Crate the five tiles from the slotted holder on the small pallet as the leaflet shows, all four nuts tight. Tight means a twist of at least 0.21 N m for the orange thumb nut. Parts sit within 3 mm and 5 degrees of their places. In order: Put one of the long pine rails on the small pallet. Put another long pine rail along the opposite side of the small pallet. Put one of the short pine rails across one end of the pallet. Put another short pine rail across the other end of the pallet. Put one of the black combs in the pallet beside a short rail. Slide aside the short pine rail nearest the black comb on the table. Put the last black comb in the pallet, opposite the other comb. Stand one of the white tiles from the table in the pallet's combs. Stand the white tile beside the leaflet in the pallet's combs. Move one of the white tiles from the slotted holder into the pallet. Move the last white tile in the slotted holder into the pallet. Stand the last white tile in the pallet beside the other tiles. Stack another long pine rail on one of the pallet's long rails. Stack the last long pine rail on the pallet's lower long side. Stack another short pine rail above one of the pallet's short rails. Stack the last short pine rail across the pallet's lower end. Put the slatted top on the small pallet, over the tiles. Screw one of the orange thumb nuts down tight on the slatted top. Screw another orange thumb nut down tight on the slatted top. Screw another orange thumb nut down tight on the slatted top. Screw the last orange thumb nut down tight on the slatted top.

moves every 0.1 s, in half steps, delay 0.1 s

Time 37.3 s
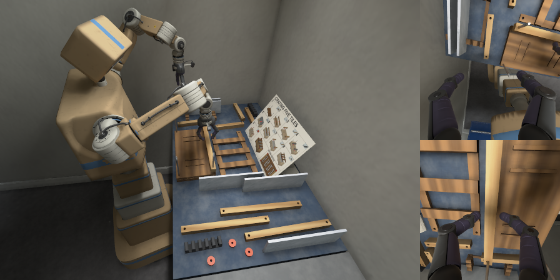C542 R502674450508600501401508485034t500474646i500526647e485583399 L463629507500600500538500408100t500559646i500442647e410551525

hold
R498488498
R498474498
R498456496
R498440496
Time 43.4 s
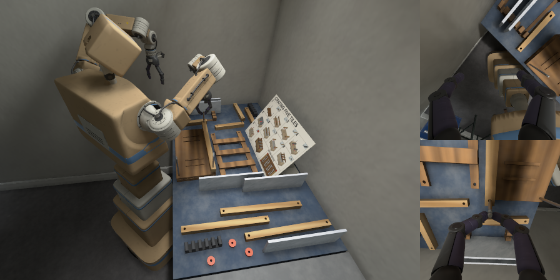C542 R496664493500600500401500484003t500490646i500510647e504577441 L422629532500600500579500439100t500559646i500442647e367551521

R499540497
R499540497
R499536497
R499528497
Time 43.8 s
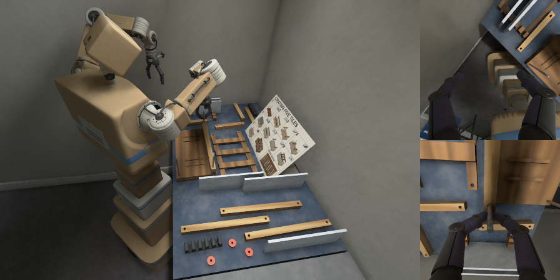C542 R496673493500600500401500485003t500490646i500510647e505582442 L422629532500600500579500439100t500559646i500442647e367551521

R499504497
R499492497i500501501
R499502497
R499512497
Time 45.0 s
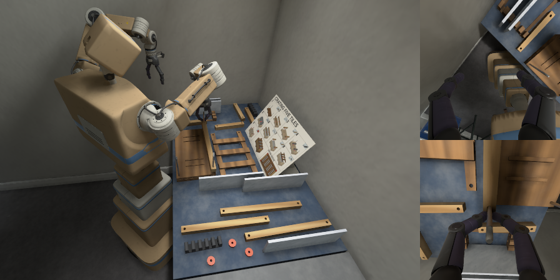C542 R496673493500600500401500485004t500490646i500510646e505582442 L422629532500600500579500439100t500559646i500442647e367552521

hold
hold
hold
R499516497e496510507
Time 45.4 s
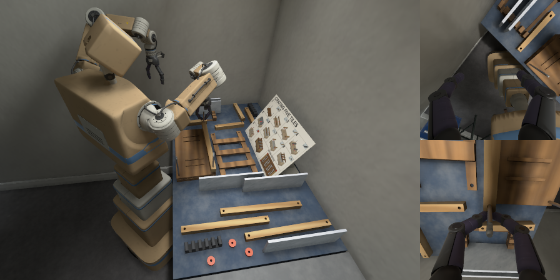C542 R496672493500600500401500485004t500490646i500510646e505582442 L422629532500600500579500439100t500559646i500442647e367551521

R499530497e494516511
R499512497
R502490496
R499492497
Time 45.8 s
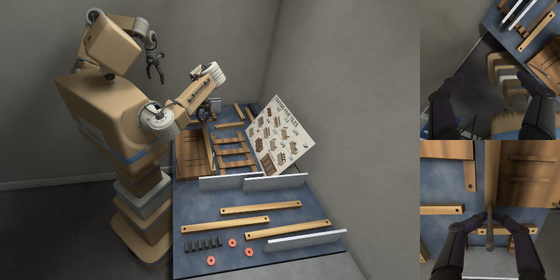C542 R496675493500600500401500485004t500490646i500510646e505582442 L422629532500600500579500439100t500559646i500442647e367551521

R499510497
R499502497
R499484497
R499492497
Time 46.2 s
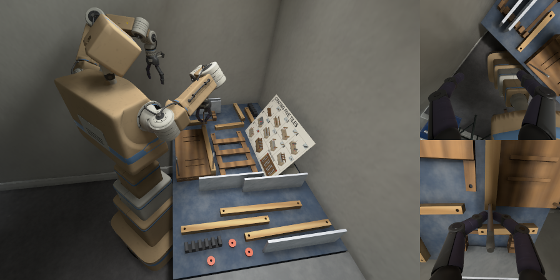C542 R496675493500600500401500485004t500490646i500510646e505582442 L422629532500600500579500439100t500559646i500442647e367551521

R499510497
R499502497
R499478497
R499476497
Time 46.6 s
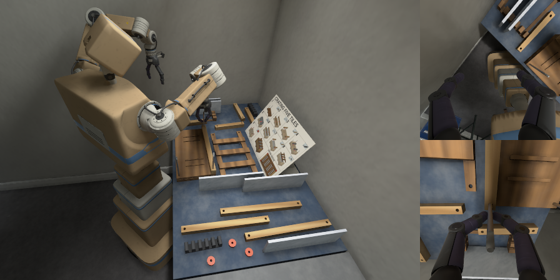C542 R496675493500600500401500485004t500490646i500510646e505582442 L422629532500600500579500439100t500559646i500442647e367552521

hold
R499496497
hold
hold
R499488497
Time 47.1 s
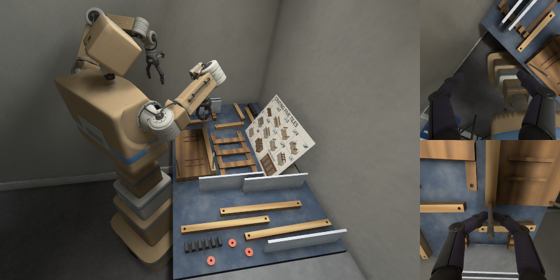C542 R496673493500600500401500485004t500490646i500510646e505581442 L422629532500600500579500439100t500559646i500442647e367551521

R499476497
R499458497
R499442497
R499428497
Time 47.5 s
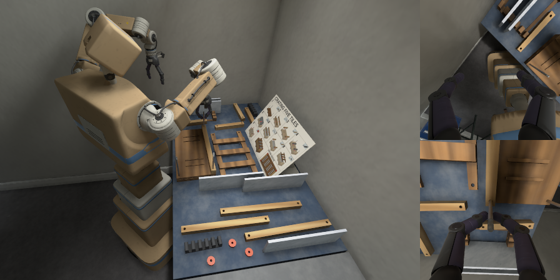C542 R496667493500600501401500485004t500490646i500510646e504577441 L422629532500600500579500439100t500559646i500442647e367551521

R499420497
R497430496
R497446496
R499472497
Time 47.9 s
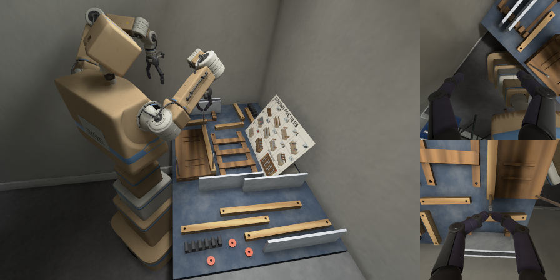C542 R496653493500600501401500485004t500490646i500510646e502569438 L422629532500600500579500439100t500559646i500442647e367551521

hold
R500498496
hold
hold
B495496497
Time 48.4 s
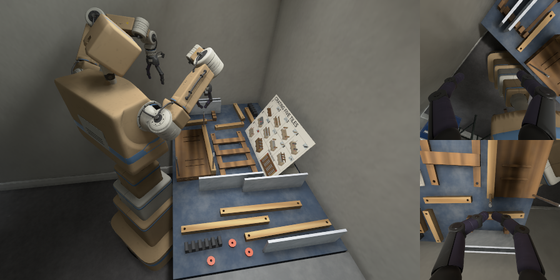C542 R496651493500600500401500485004t500490646i500510646e501569438 L422629532500600500579500439100t500559646i500442647e367552521

B486490492
B476483486
B467476480
B459470474
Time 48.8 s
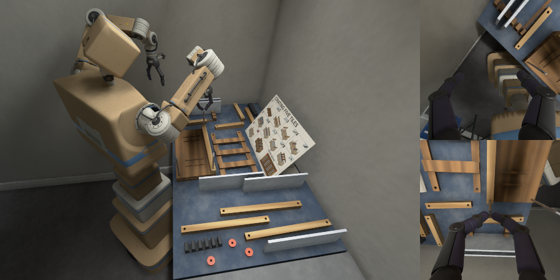C542 R497651482500600500401500487004t500490646i500510646e502568423 L425629523500600500577500437100t500559646i500442647e370551511

R500498496 B452465470
B446461467
B445461466
B443460465
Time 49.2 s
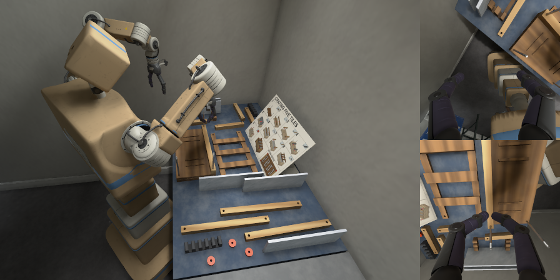C542 R501651449500600500400500496004t500490646i500510646e500569389 L432629496500600500572500430100t500559646i500442647e377551488

B446462466
B450464469
B454467472
B463473477
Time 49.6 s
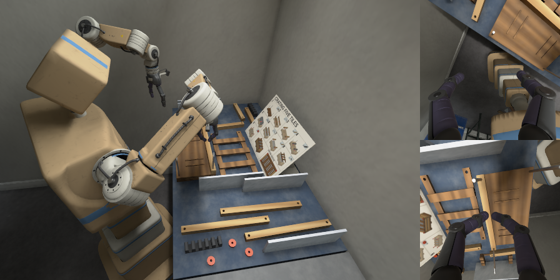C542 R501651413500600500400500505004t500490646i500510646e494569355 L437629466500600500565500424100t500559646i500442647e382552465

B472480482
B482487489
B492494495
hold
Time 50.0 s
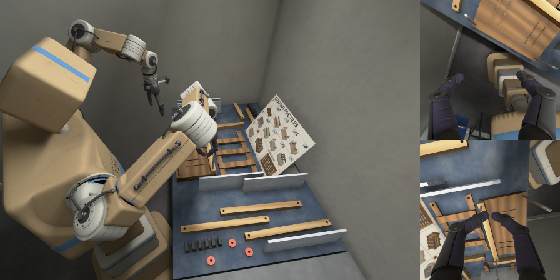C542 R500651395500600501400500510004t500490646i500510646e491569342 L439629452500600500561500421100t500559646i500442647e383552456

hold
hold
hold
hold
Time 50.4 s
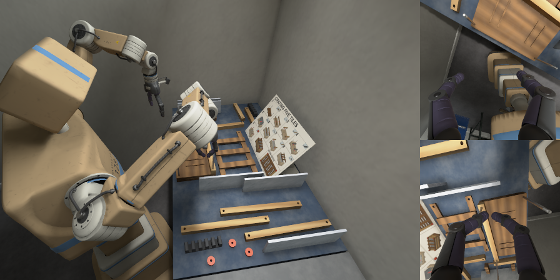C542 R500651396500600500400500510004t500490646i500510646e492569342 L439629452500600500561500421100t500559646i500442647e383551455

hold
hold
R506498475500478500500t500488500i500512500
R517498447500454500500t500484500i500516500
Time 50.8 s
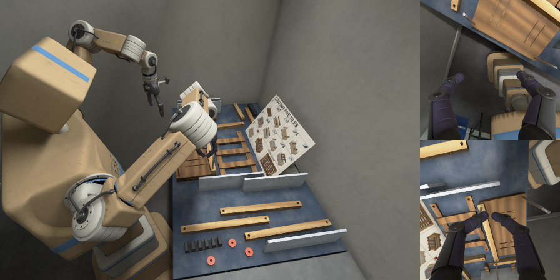C542 R500651396500600500400500509004t500489646i500511646e492568341 L439629452500600500561500421100t500559646i500442647e383552456

R532496413500424500500
R538498394500406500500
R544498379500392500500
R542498381500392500500
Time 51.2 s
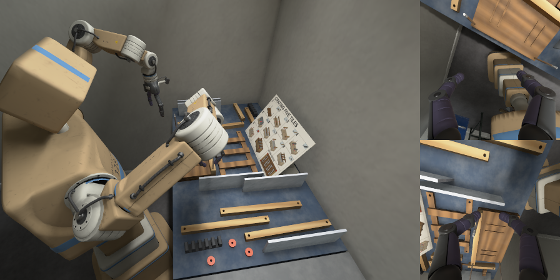C542 R507651378500600501411501454035t500474646i500526646e500564321 L439629452500600500561500421100t500559646i500442647e383552456

R541496382498392500500e520494404
R543498383498392500500e518508403
R539504392498400500500e515516413
R534512403498410500500
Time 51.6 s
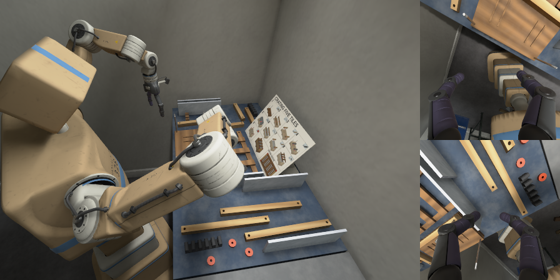C542 R516651354500600501467501406036t500474646i500526646e503565300 L439629452500600500561500421100t500559646i500442647e383552456

R524530428498430500500
R516554450498452500500e520542470
R509578473498474500500e529560491
R502590490e533570502
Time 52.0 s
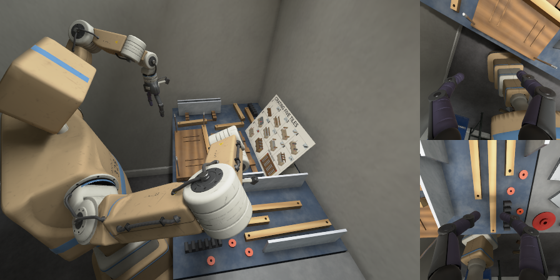C542 R521660340499600500511500401036t500474646i500526646e507572291 L439629452500600500561500421100t500559646i500442647e383552456

R499596498e533576510
R496594499500500498500e528576513
R496578501
R496556501
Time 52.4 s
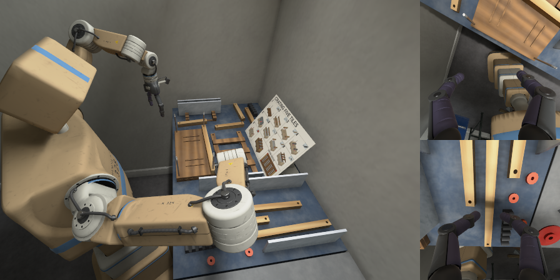C542 R522679339499600499513500401036t500474646i500526646e512586293 L439629452500600500561500421100t500559646i500442647e383552456

R496526501
Re503516503
hold
R498496500
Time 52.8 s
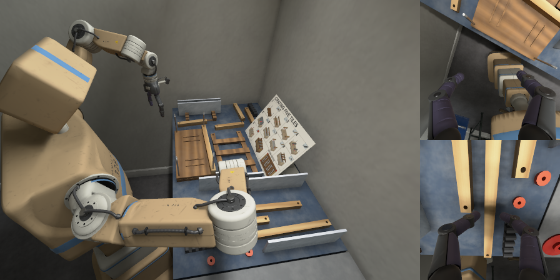C542 R521685340500600500513500401036t500474646i500526646e513589293 L439629452500600500561500421100t500559646i500442647e383551456

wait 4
R498496501
hold
hold
hold
R496518499
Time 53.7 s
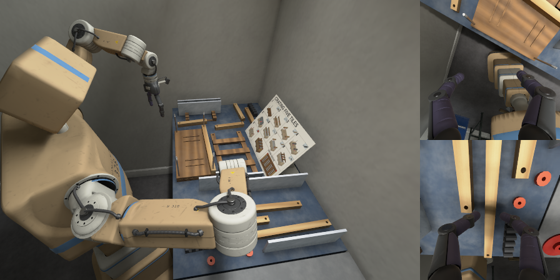C542 R522685340500600500513500401036t500474646i500526646e513589293 L439629452500600500561500421100t500559646i500442647e383551456

R498540500
R498548500
R498540500e504536507
R498530500e505532505
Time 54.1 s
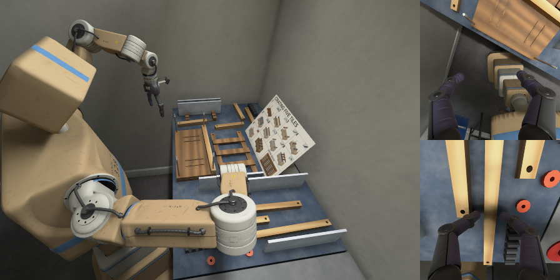C542 R522693340500600500513500401036t500474646i500526646e514595295 L439629452500600500561500421100t500559646i500442647e383552455

R496522499
R498508500
hold
hold
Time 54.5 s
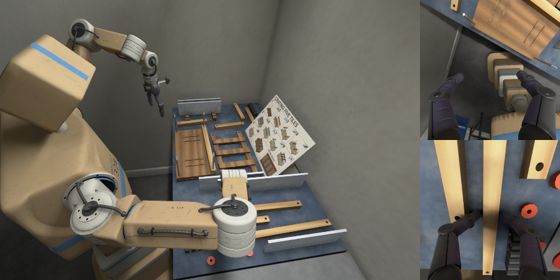C542 R522697340500600500513500401036t500474646i500526646e514598295 L439629452500600500561500421100t500559646i500442647e383551456

hold
hold
Rt500506500i500489500
hold
Rt500506500i500495500
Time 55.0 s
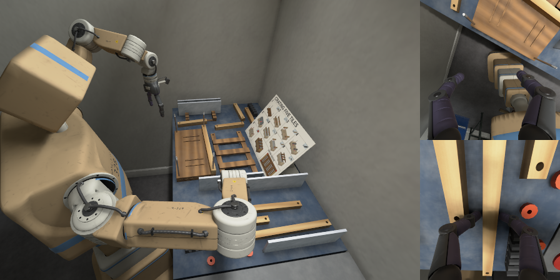C542 R522697340500600500513500401025t500478646i500520647e514598295 L439629452500600500561500421100t500559646i500442647e383551456

Rt500506500
Rt500507498i500491497
Rt500516493i500474489
Rt500524488i500461479
Rt500524488i500462479
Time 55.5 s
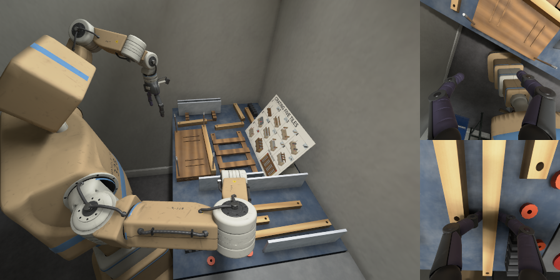C542 R522697340500600500513500401019t500482646i500518646e514598295 L439629452500600500561500421100t500559646i500442647e383551456

Rt500524488
Ri500464481
Rt500523489i500465481
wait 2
R496488499
R496476499
R498458501
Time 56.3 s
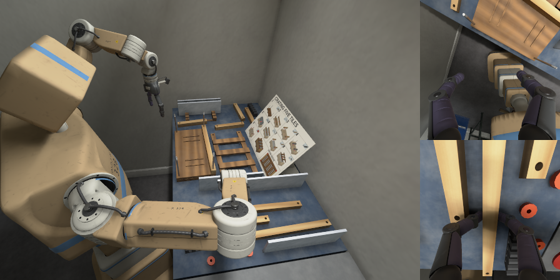C542 R521695340500600500513500401019t500482646i500518646e514597294 L439629452500600500561500421100t500559646i500442647e383551456

R498442501
R498428501
R498418500
R496412499
